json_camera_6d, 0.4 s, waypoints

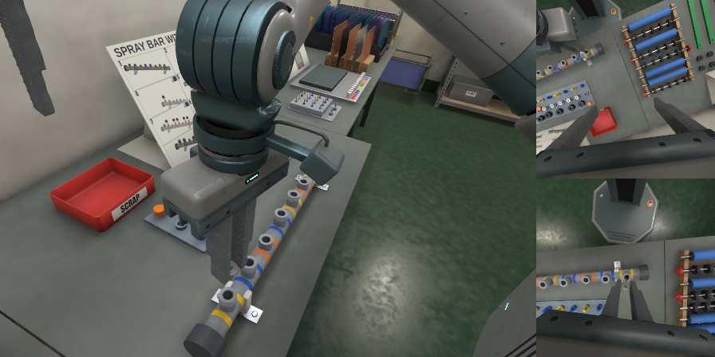R -49 107 384, -10 78 62, -63 43 -65, 19. L -273 -49 264, -10 78 61, -63 43 -65, 128. Base. Camera 470, 10 -78 -61
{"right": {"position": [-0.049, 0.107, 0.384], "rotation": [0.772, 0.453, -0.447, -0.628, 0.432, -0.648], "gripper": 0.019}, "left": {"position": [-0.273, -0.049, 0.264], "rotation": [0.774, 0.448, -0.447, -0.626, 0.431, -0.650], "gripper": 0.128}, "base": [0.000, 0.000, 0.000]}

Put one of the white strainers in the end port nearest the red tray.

{"right": {"position": [-0.046, 0.116, 0.387], "rotation": [0.773, 0.450, -0.447, -0.626, 0.430, -0.650], "gripper": 0.000}, "left": {"position": [-0.272, -0.049, 0.264], "rotation": [0.774, 0.449, -0.446, -0.625, 0.430, -0.651], "gripper": 0.128}, "base": [0.000, 0.000, 0.000]}
